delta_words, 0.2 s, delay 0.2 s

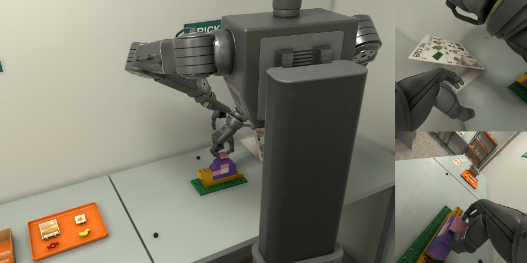R 66 706 1160, -1 100 0, -92 -1 -40, 17, tips 14 19 91, 14 58 92, 6 38 53, -9 35 47, -18 35 43. L 75 665 1319, 0 100 1, -92 0 -39, 54, tips 12 -5 104, 20 -73 106, 5 -72 105, -9 -34 55, -18 -33 50. Base. Camera 817, -2 46 89, 100 3 0

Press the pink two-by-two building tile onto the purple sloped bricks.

R left 2 down 6 away 2 tipnear 1 cw 1 tipright 5 close 15t500507497i501491497m500500500r500500500l500500500 L right 0 open 1t500500500i500500500m500499500r500500500l500500499 B500500500
